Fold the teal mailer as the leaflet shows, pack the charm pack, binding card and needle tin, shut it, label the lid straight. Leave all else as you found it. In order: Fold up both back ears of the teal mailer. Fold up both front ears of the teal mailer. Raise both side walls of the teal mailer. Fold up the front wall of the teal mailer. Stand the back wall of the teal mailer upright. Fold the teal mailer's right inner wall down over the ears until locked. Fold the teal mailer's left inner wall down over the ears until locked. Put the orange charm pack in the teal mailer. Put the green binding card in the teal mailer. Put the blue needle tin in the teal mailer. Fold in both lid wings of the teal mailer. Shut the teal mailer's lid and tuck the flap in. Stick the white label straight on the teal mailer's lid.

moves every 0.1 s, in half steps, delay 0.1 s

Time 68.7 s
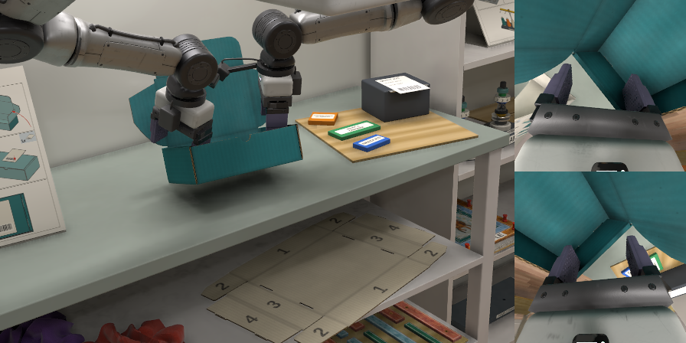C523 R502625604492598516491483598074e583567617 L457627581477594525578533447080e411551521

R511538488 L504540486
R509532489 L505532489
R504524493 L506524492
R496512495 L509512501
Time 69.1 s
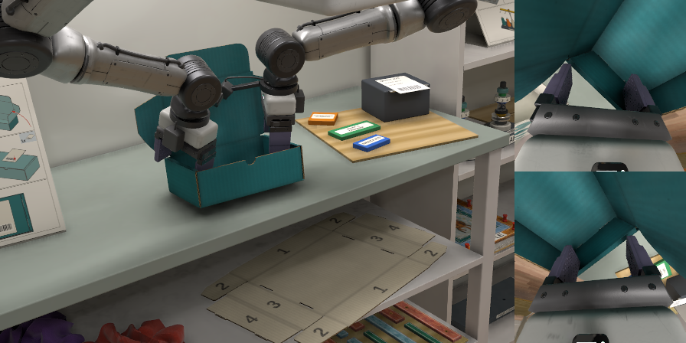C523 R503632602492598516491483598074e583570615 L459634579477594525578533447080e413555520

R490504493 L514504504
R492502494 L513500506
R495502497
hold
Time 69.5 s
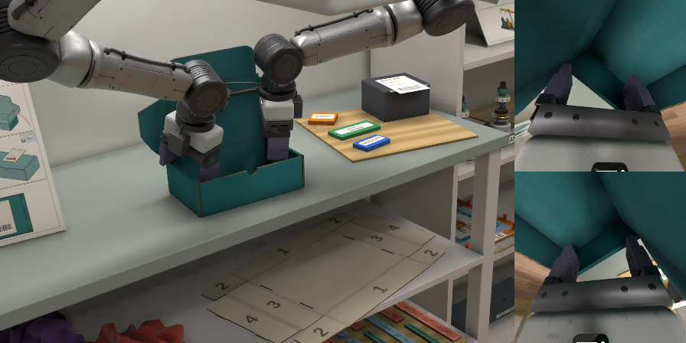C523 R502633601493598516491483598074e582570614 L461635579477594525577534446080e414556521

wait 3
R498500499 L497500501
R497500501
hold
hold
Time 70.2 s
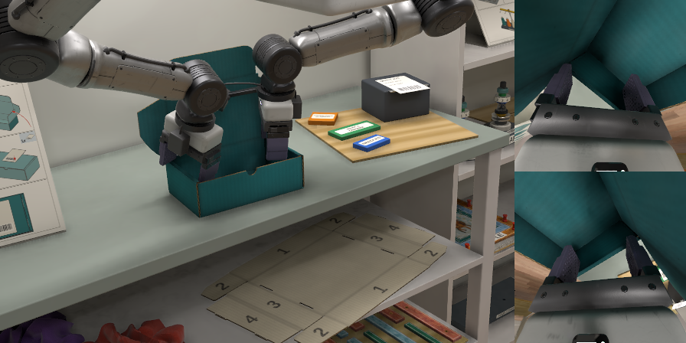C523 R501633601493598516491483598074e582570614 L461635579477594525577533446080e414556521

hold
hold
R500502500 L502502497
R498504499 L503504492
R499512497 L503514492
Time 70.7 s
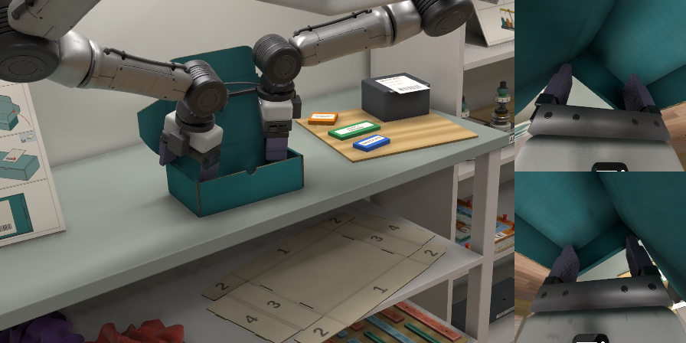C523 R501633601493598516491483598074e582570614 L461635579477594525577534446080e414556521

R502520497 L503522492e506506502
R504522498 L503524492
R504524498 L503526492
hold
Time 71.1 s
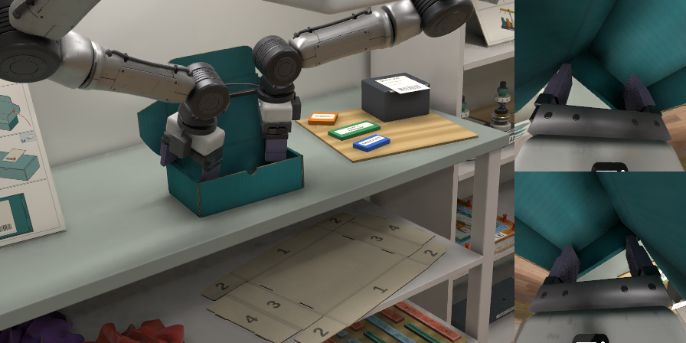C523 R501634601492598519491481598074e581571614 L461636579475593528577537447081e415557521

L501524491
hold
hold
R502508497 L500510493
R501492498 L502492494
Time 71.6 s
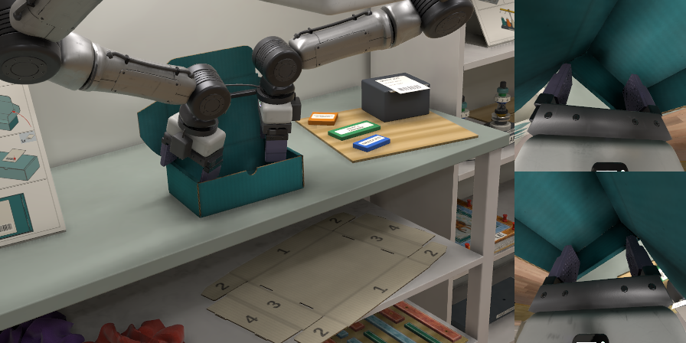C523 R501634601492598519492480598074e581571614 L461636579474592528576538448081e415557521

R498464496e498484518 L505466496
R502442497e503476521 L507438497
R537450513e539472521 L501420496497506493500
R576474527498502499500e577468518 L494418487495512489460
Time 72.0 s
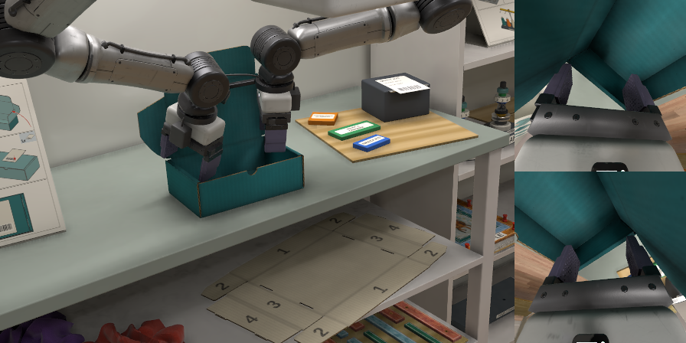C523 R502625600492598517491482598074e584567618 L462626578477594526577534446080e410551521

R599492535496506499500e596464514 L481434478494520484460
R596496543494508498500 L463450473492526480460
R586498558494510498500 L449462468491528477500
R569498573494512498500 L447466467493528478460
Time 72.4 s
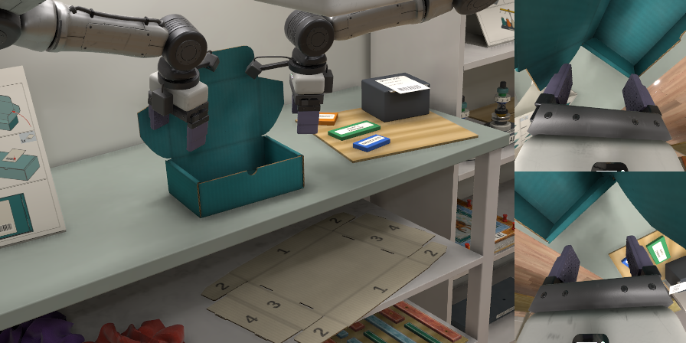C523 R521623609494599514495486599074e604559620 L456613573493597523571521433072e399539511

R551500589494512498500 L449468465493530478460
R530500599494512498500 L447468467491530477465
R515500604494512498500 L446468466491528477500e473444443
R507500604494514498500 L449468468493526481500
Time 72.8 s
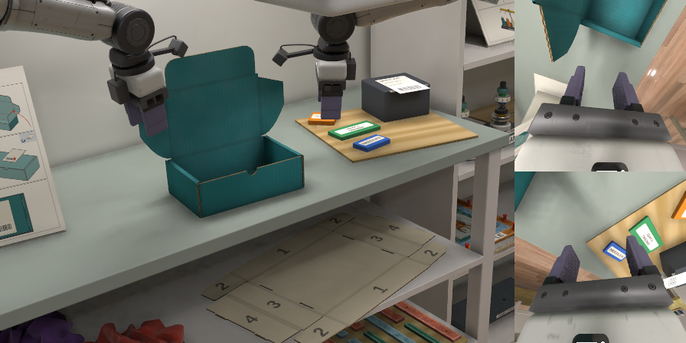C523 R531623628496599510504490599074e611552622 L445606566513598517557506418036e392527497

R506500605495514497500 L470480480496518488500
R506500605495512497500 L492494494
R508500607494512498500 L502500501
R506502605494512498500 L502500501500500500500
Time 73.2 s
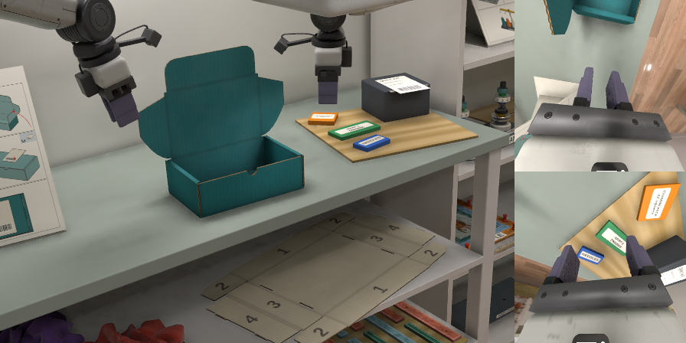C523 R532623651499600505514495599074e606550625 L440602562522597513548501412024e391524493

R506510603494512498500
R503522596496512499500
R503554567497510498500e437516504 L500502500
R503578536498506499500
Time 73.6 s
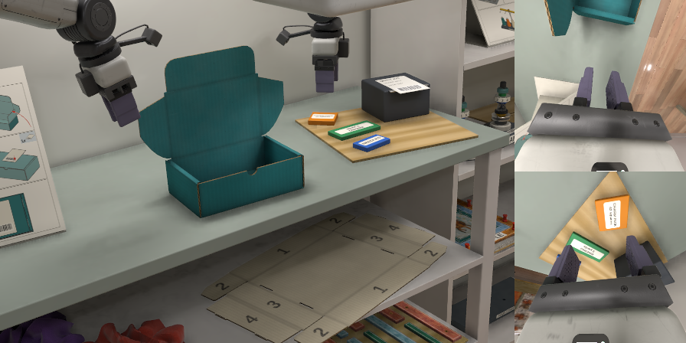C523 R534626672499600501522500597074e594551627 L440602563522597513548501412024e391524493

R501560510
R502524501501502498500
hold
R500500500
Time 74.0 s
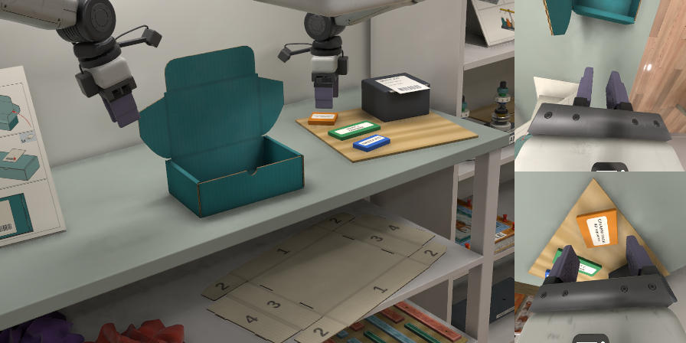C523 R534636675500600500525500597074e589554626 L440602562522597513548501412024e391524493

R499506497
R502528497
R504546498500498500497
R503548495
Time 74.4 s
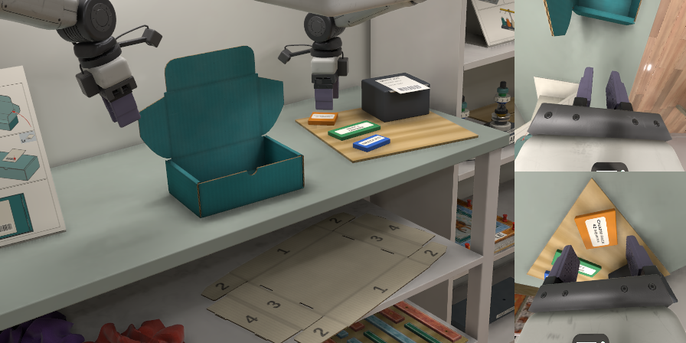C523 R534639675501600500525500597074e587557625 L440602562522597513548501412024e391524493

R501536498
R499520502
R500510500500500500497
hold
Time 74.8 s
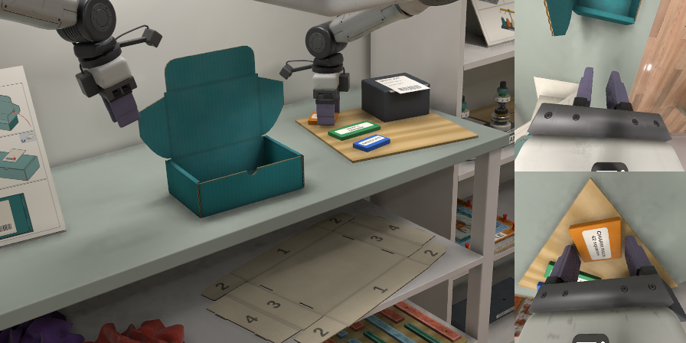C523 R534646675500600500524500597068e584559624 L440602562522597513548501412024e391524493

R500502500500500500497
hold
R500500500500500500497
hold
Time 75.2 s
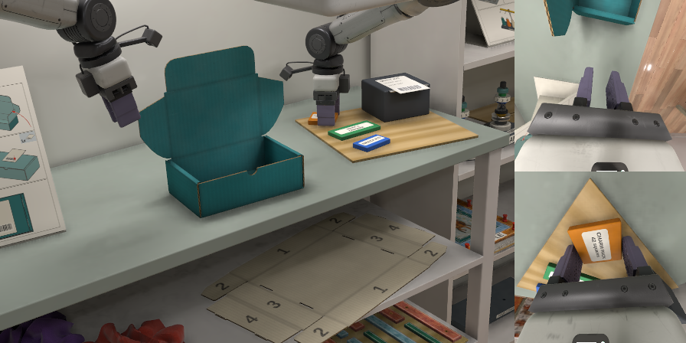C523 R534646674500600500524500597062e584559624 L440602562522597513548501412024e391524493

R500500500500500500497
R500500500
R500500500500500500497
hold
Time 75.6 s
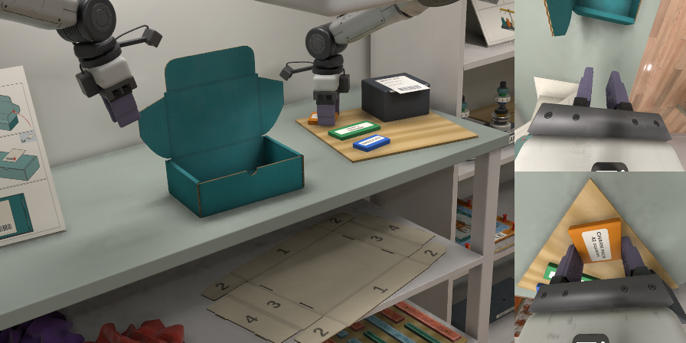C523 R535646674500600500524500597059e584559624 L440602562522597513548501412024e391524493

hold
R500500500500500500497
R500476500
R500434500500502500500
R500404493500510500500
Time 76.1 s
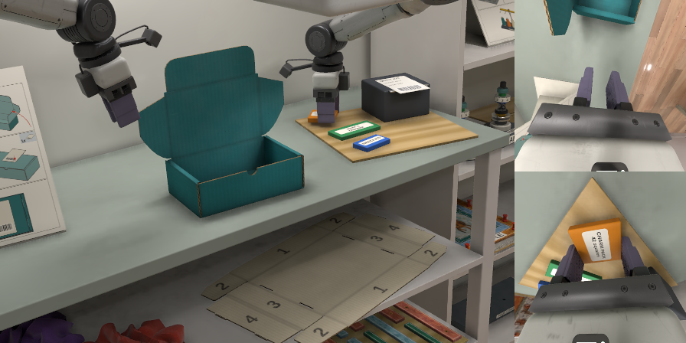C523 R534640674500600500524500597059e588556625 L440602562522597513548501412024e391524493

R500400478500520500500e565454517
R497420450500526500500
R496454420500526500500
R493480399499526502500
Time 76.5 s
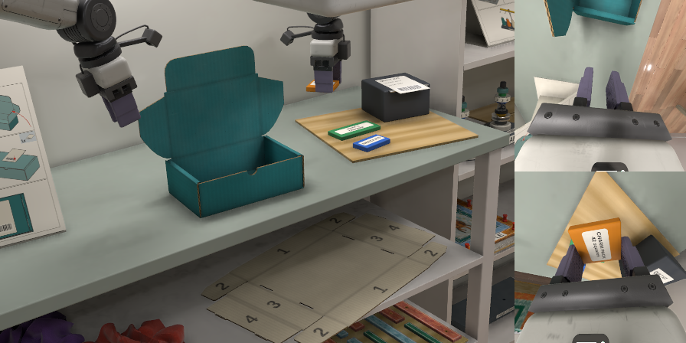C523 R534624664500600501540499592059e601550627 L440602563522597513548501412024e391524493

R494496390497528501500
R494500390498528499500
R493500392500528500500
R493500392499528502500
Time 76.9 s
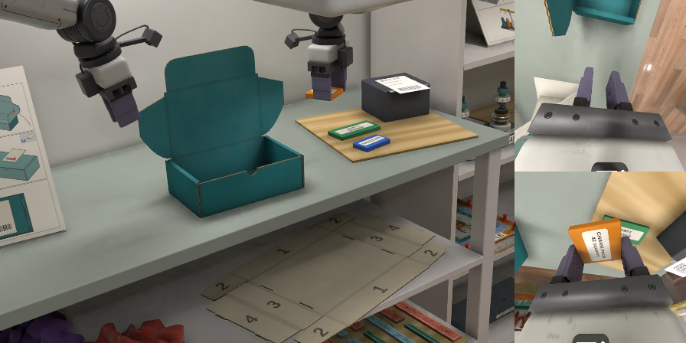C523 R533623641500600501558499582059e608552623 L440602562522597513548501412024e391524493

R496502391499528502500
R493502392498528499500e507520483
R488500393498528499500
R472500402500528500500
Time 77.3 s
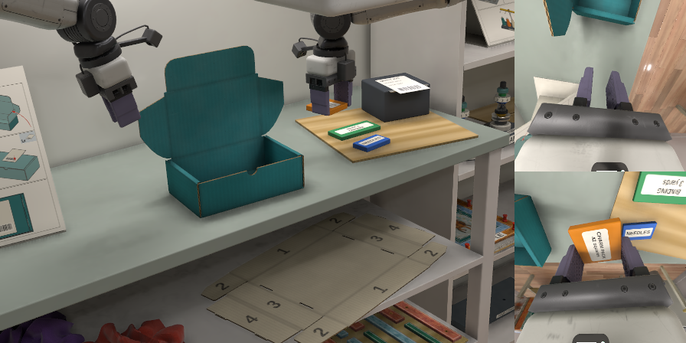C523 R531623618500600500573499568059e610557619 L440602562522597513548501412024e391523493

R452504410500528500500
R429504423499526502500
R412502441499524502500
R404504453498518499500
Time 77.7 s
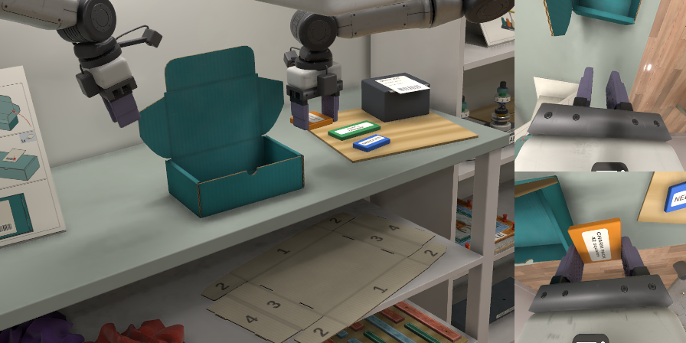C523 R517624602500600500585500552059e598568614 L440602562522597513548501412024e391524493

R401508460e397534484
R399514471e398524487
R399522490e400516484
R421522500e425510486
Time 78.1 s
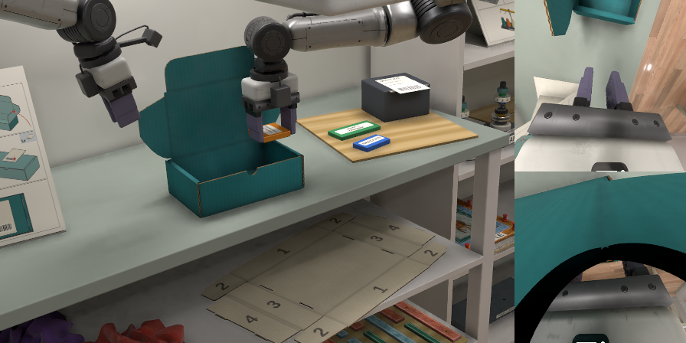C523 R496627596501600500587500549059e576574611 L440602562522597513548501412024e391524493

R461510500
R494502501
hold
hold
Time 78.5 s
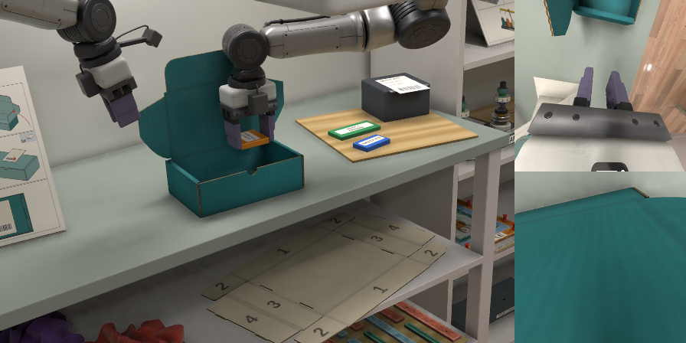C523 R491628596501600500587500549059e571575610 L440602562522597513548501412024e391524493

hold
R503536495500500500490
R504572493500500500490
R503590492500500500490
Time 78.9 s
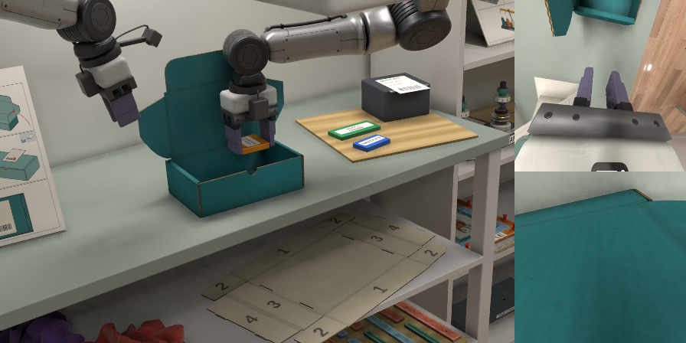C523 R491636595501600500587500549059e571577607 L440602562522597513548501412024e391524493

R501584498502500501510
R502554501
hold
hold
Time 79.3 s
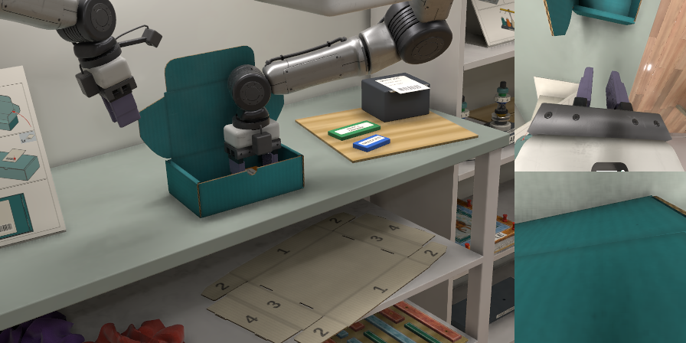C523 R492647595500600500587500549057e570580603 L440602562522597513548501412024e391524493

hold
R500500500
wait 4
R499498502
hold
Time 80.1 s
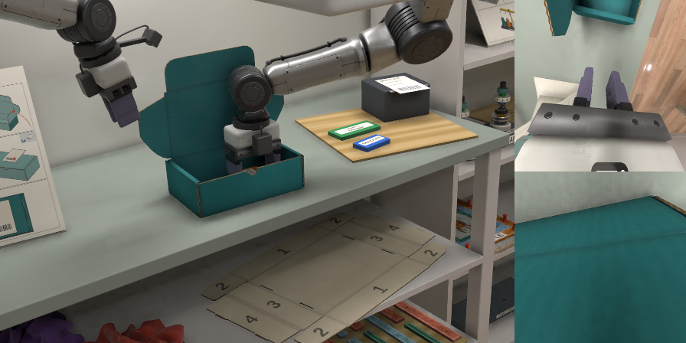C523 R492647595500600500587500549069e570580603 L440602562522597513548501412024e391524493

hold
hold
R496454495
R496410492500498500500e504476529
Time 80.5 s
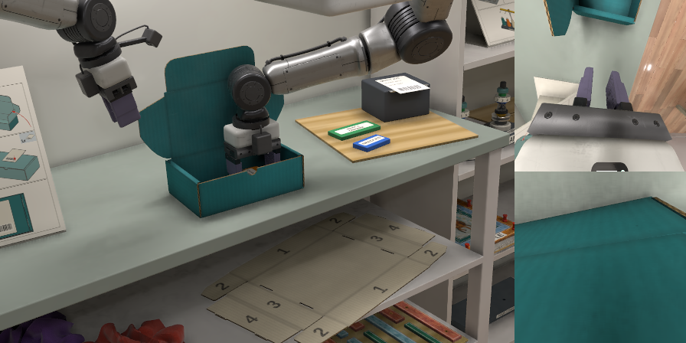C523 R491644594500600500587500549069e570579604 L440602562522597513548501412024e391524493

R506400499500486500500
R523418506498474499494
R544442513498466499500
R560464521500462500500
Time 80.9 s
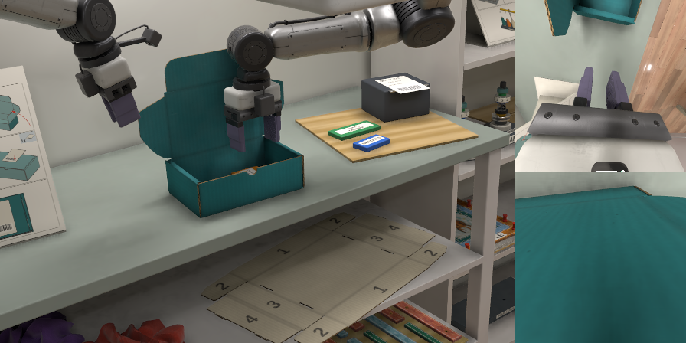C523 R495626595500600500578500563069e575573612 L440602562522597513548501412024e391523493

R570482528500462500500
R574492530500462500500
R574496530500462500500
R574498530501462498500
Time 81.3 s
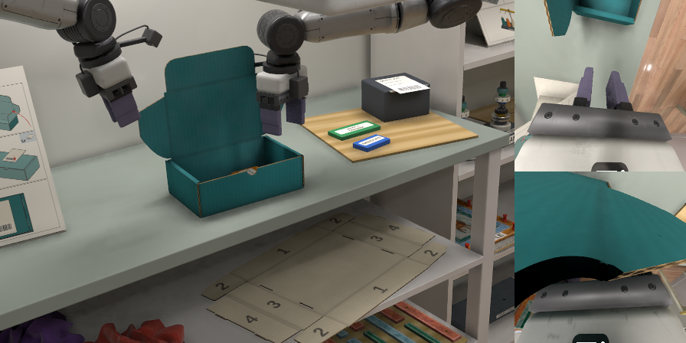C523 R511623601499600500557500582063e590566618 L440602562522597513548501412024e391523493

R573500532501462498500e565458522
R569500537498462499500
R564498545498462499500
R559498552500462500500
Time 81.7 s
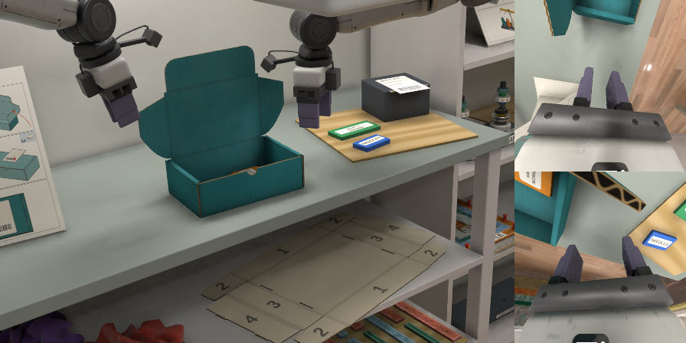C523 R526623609500600500532500595063e604557622 L440602562522597513548501412024e391524493

R552498559500462500500
R545500566500462500500
R534500571500462500500
R530500573500462500500
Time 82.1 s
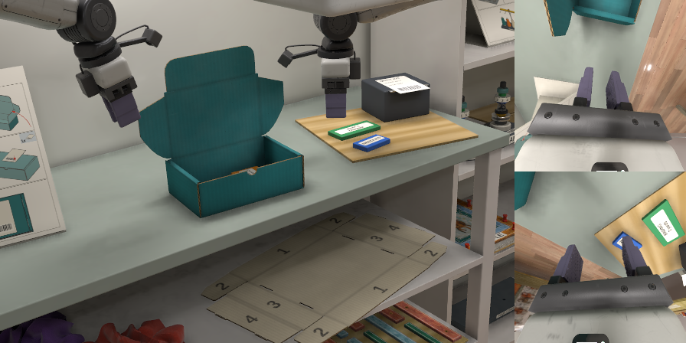C523 R535623623500600500504500600063e612549624 L440602562522597513548501412024e391524493

R528500574500462500500
R528500577500462500500
R526502576500462500500
R526504576501462498500
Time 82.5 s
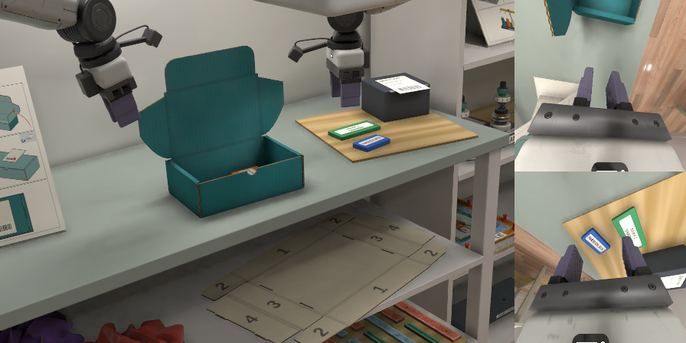C523 R541623639500600500476500597063e615543625 L440602562522597513548501412024e391524493

R525512570500460500500
R523526566502462501500
R516554544502470501500e478510504
R507572522500478500500
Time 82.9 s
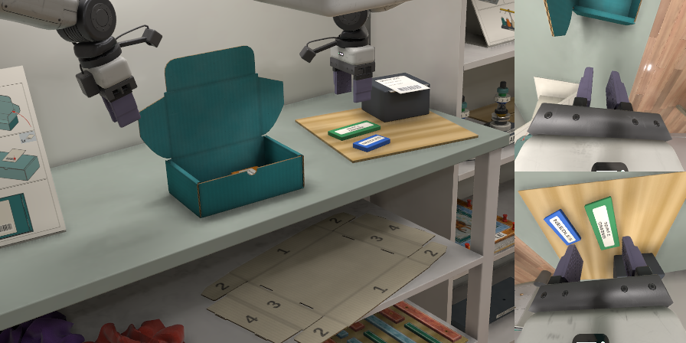C523 R546629653500600500451500587063e612543626 L440602563522597513548501412024e391524493

R502552508500488500500
R502520501
hold
hold
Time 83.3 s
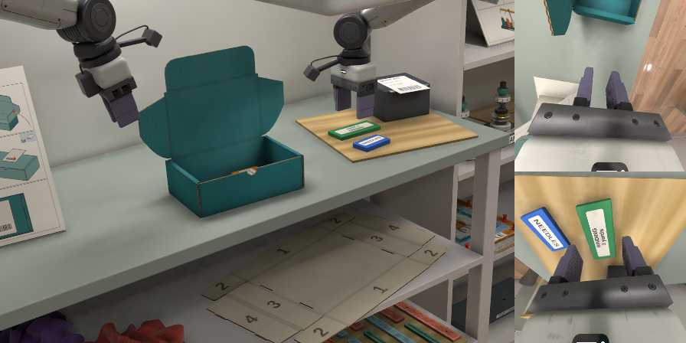C523 R547636654500600500447500585063e610546626 L440602562522597513548501412024e391524493

R501524498500498500500
R503548499500498500497
R503550499
R500534500
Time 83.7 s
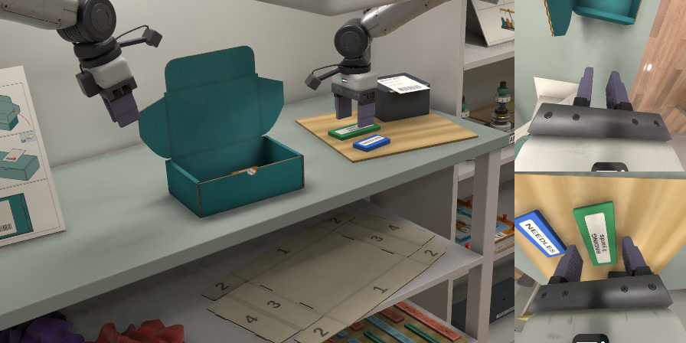C523 R547643653500600499446500584063e607550625 L440602562522597513548501412024e391524493

R500520500
R502512501501500498497
hold
R500500500500500500497
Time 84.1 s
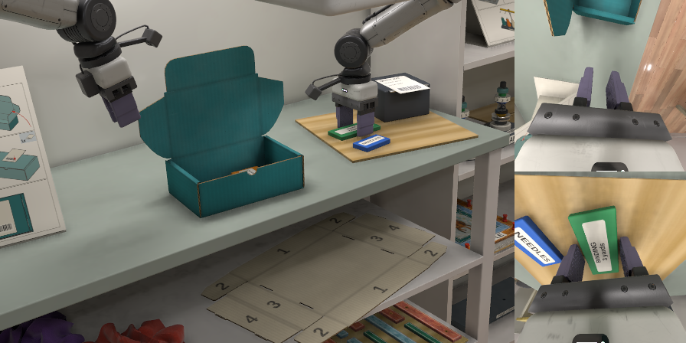C523 R547646654501600500446500584057e605551624 L440602562522597513548501412024e391524493

hold
R500500500500500500497
hold
R498500499500500500497
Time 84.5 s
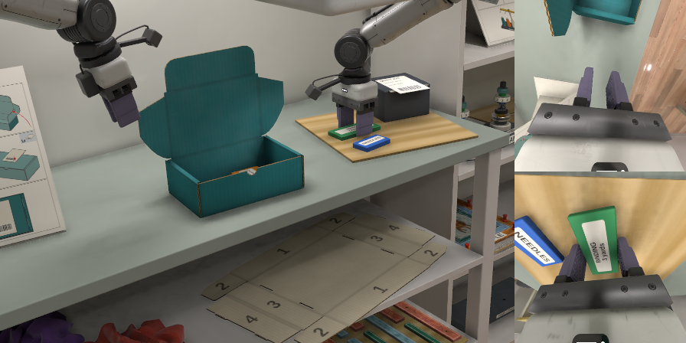C523 R547646654500600500446500584051e605551624 L440602562522597513548501412024e391524493

hold
R498500499500500500497
hold
hold
hold
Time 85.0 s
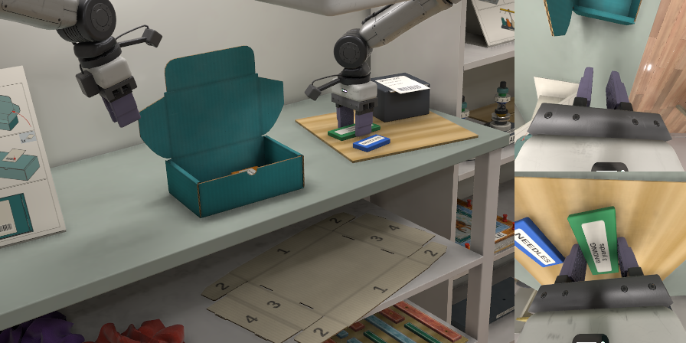C523 R547646653500600500446500584049e605551624 L440602562522597513548501412024e391524493

R500456500500502500500
R501414498500506500500
R501402496502518501500
R496420485500530500500
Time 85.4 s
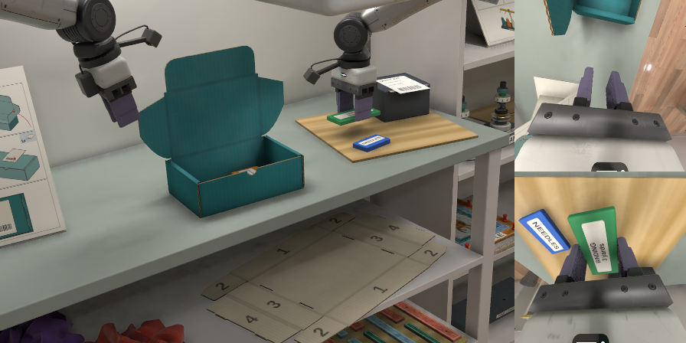C523 R547633653500600501451499587049e612545626 L440602563522597513548501412024e391524493

R487440465500536500500
R480458448500538500500
R479478435498538499500
R476492428497538501500e497508498
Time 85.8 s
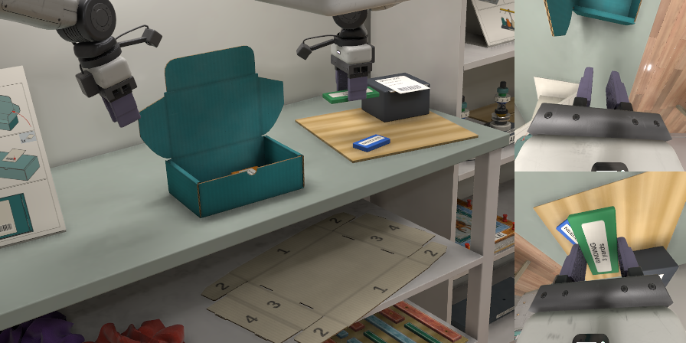C523 R543623643500600500477500597049e615543625 L440602562522597513548501412024e391524493

R474500427499536502500
R473500429500536500500
R476500428500538500500
R475500430500538500500
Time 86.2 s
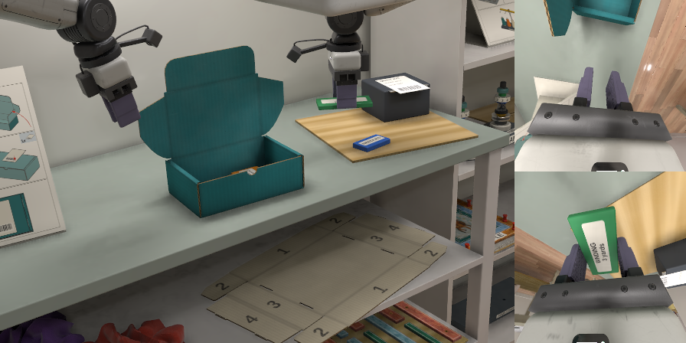C523 R538623628500600501504499600049e614546624 L440602562522597513548501412024e391524493

R473502429498536499500
R470500429500536500500
R465500433500538500500
R459500439500538500500
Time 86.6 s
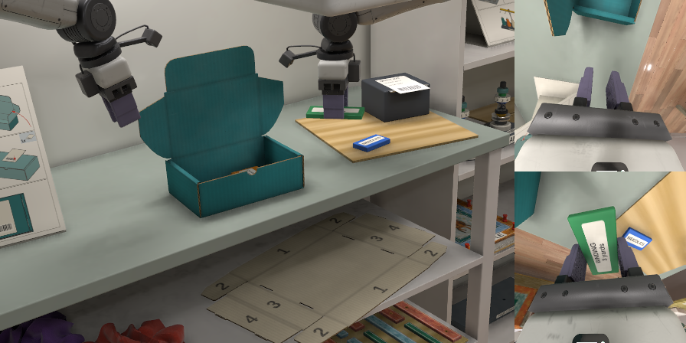C523 R531623613500600500531499595049e609554622 L440602562522597513548501412024e391524493

R447500446499536502500
R441502451499536502500
R437502460500536500500e437538489
R435502464498538499500e433536489
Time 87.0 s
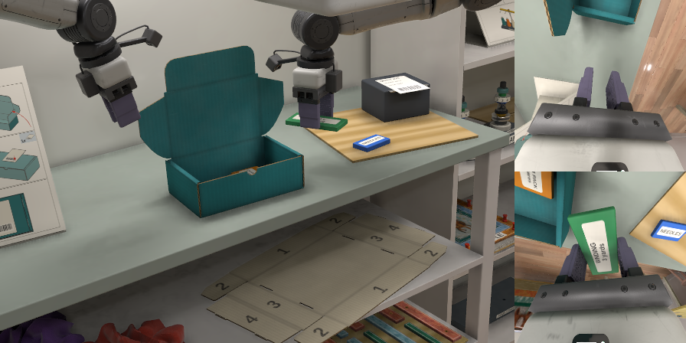C523 R519623602500600500555500583049e598562619 L440602562522597513548501412024e391524493

R432502464500538500500e433536484
R432502464500536500500
R434502465500536500500
R433500467500536500500
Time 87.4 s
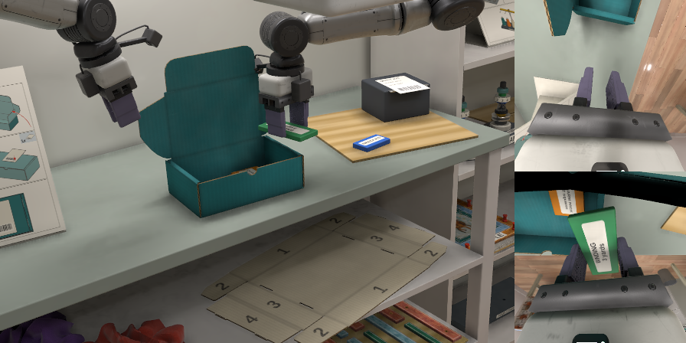C523 R505624595500600500576500565049e584570615 L440602562522597513548501412024e391524493

R429500462500532500500
R424502459500526500500
R415504458500514500500
R407508459
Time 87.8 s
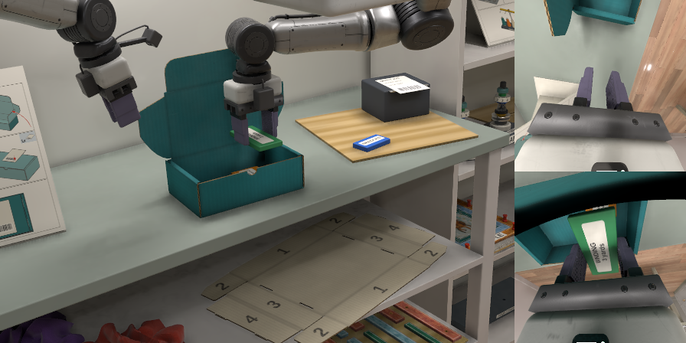C523 R489624586501600500587500549049e567576607 L440602562522597513548501412024e391524493

R401516465e402502466
R407524474502500501500e410496466
R444516487
R481506497
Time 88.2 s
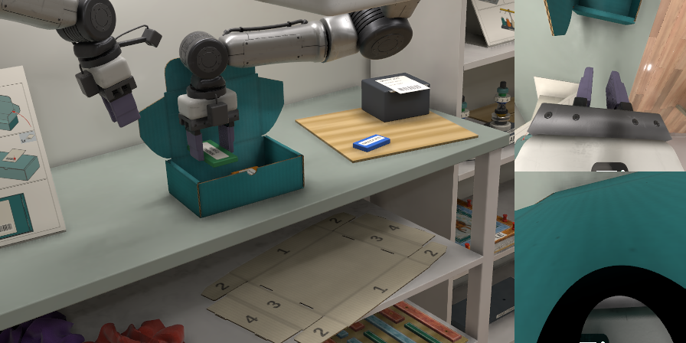C523 R470628580501600500587499549049e550576601 L439602562522597513548501412024e391524493

hold
hold
R500500500499500502500
hold
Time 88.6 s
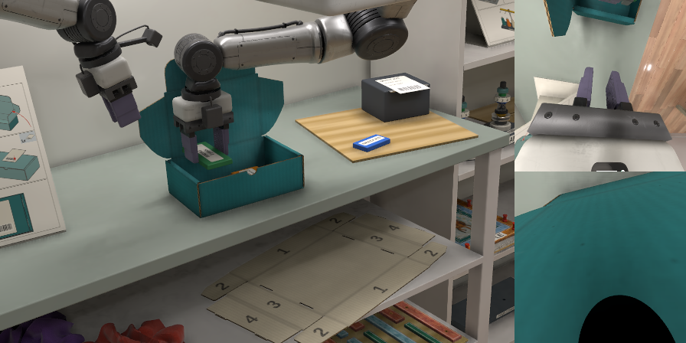C523 R471628581500600500587500549049e550576601 L440602562522597513548501412024e391524493

R503520499500500500490
R500554500500500500490
R501580498500498500490
R501588498
